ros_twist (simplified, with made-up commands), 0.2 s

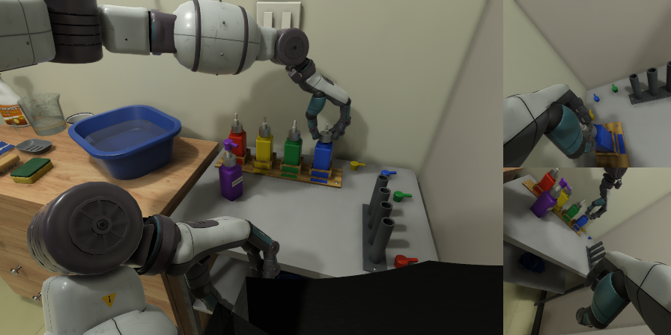R 377 -19 910, 0 -39 -92, 95 -29 12, 50, tips 22 23 154, 30 93 155, 6 93 154. L 872 -17 943, 1 0 -100, -52 85 -1, 30, tips 21 -31 153, 30 -84 155, 5 -80 154. Base. Camera 163 -145 1306, 74 37 -57, 44 -90 -2

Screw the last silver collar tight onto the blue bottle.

right_twist: {linear: {x: 0.000, y: 0.000, z: 0.000}, angular: {x: 0.00, y: 0.00, z: 0.00}}
right_gripper: {position: 0.050}
right_thumb: {thumb_x: 0.000, thumb_y: 0.000, thumb_z: 0.000}
right_index: {index_x: 0.000, index_y: 0.000, index_z: 0.000}
right_middle: {middle_x: 0.000, middle_y: 0.000, middle_z: 0.000}
left_twist: {linear: {x: -0.001, y: 0.000, z: -0.002}, angular: {x: 0.01, y: 0.02, z: 1.03}}
left_gripper: {position: 0.034}
left_thumb: {thumb_x: -0.002, thumb_y: -0.006, thumb_z: 0.000}
left_index: {index_x: 0.000, index_y: 0.000, index_z: 0.000}
left_middle: {middle_x: 0.000, middle_y: 0.000, middle_z: 0.000}
cmd_vel: {linear: {x: 0.000, y: 0.000}, angular: {z: 0.00}}
